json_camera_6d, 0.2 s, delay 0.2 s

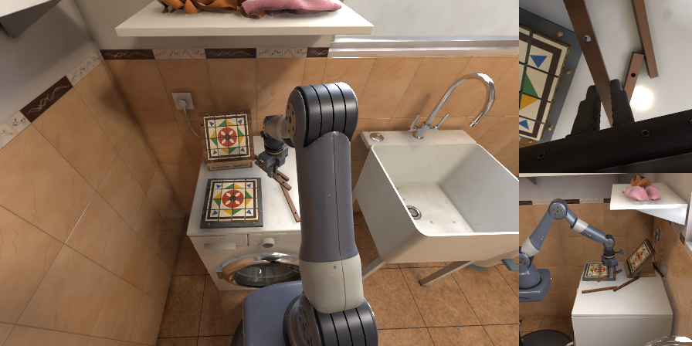R 51 -1 841, 0 66 76, 74 -51 44, 15. Base. Camera 711, 0 -66 -75
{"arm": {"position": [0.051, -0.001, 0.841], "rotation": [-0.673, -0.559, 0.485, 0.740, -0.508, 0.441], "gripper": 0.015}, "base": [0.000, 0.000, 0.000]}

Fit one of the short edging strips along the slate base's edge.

{"arm": {"position": [0.005, 0.069, 0.808], "rotation": [-0.089, -0.747, 0.659, 0.996, -0.066, 0.059], "gripper": 0.009}, "base": [0.000, 0.000, 0.000]}
